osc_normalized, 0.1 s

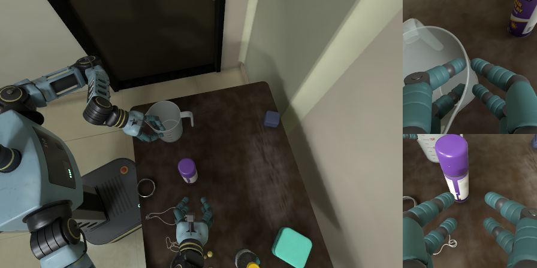R 439 -340 184, 39 66 -64, 87 -50 1, 35, tips 19 -26 131, 19 25 131, -19 26 131, -19 -25 131. L 442 -44 129, 58 -36 -73, -70 -68 -22, 5, tips 19 8 130, 19 -13 131, -19 -10 131, -19 11 131. Camera 455 -403 922, 14 32 -94, 88 -48 -3

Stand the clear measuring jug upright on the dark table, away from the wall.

[0.000, 0.000, 0.000, 0.000, 0.000, 0.000, 0.38, 0.000, 0.000, 0.000, 0.000, 0.000, 0.000, 0.000, 0.000, 0.000, 0.000, 0.000, 0.000, 0.000, 0.000, 0.000, 0.000, 0.000, 0.000, 0.33, 0.000, 0.022, 0.000, 0.000, -0.015, 0.000, 0.000, -0.022, -0.001, 0.000, 0.022, 0.000]
